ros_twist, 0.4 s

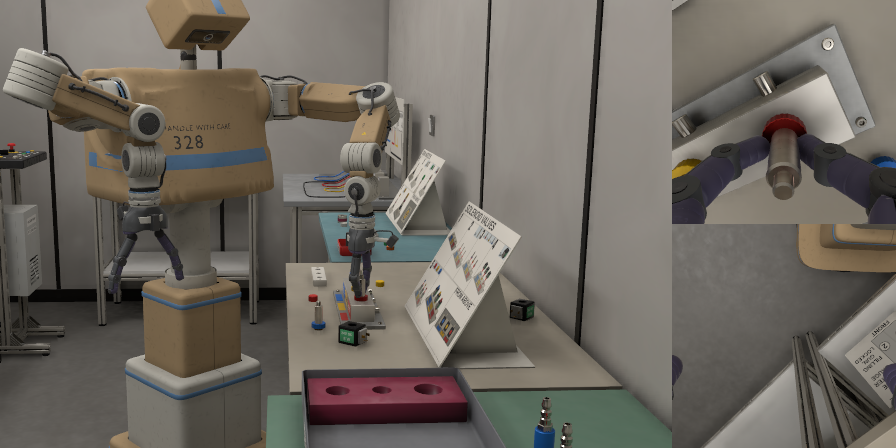R 297 -305 1017, 1 0 -100, 0 100 0, 126, tips 0 -74 146, 0 74 147. L 394 197 924, -1 1 -100, 41 -91 -1, 15, tips 0 15 145, 0 -17 147. Base. Camera 1664 -1133 1426, -70 69 -19, 70 71 1

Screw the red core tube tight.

right_twist: {linear: {x: 0.000, y: 0.000, z: 0.000}, angular: {x: 0.00, y: 0.00, z: 0.00}}
right_gripper: {position: 0.126}
right_thumb: {thumb_x: 0.000, thumb_y: 0.000, thumb_z: 0.000}
right_index: {index_x: 0.000, index_y: 0.000, index_z: 0.000}
left_twist: {linear: {x: 0.000, y: -0.001, z: 0.002}, angular: {x: 0.00, y: 0.01, z: -1.36}}
left_gripper: {position: 0.000}
left_thumb: {thumb_x: 0.000, thumb_y: 0.000, thumb_z: 0.000}
left_index: {index_x: 0.000, index_y: 0.000, index_z: 0.000}
cmd_vel: {linear: {x: 0.000, y: 0.000}, angular: {z: 0.000}}
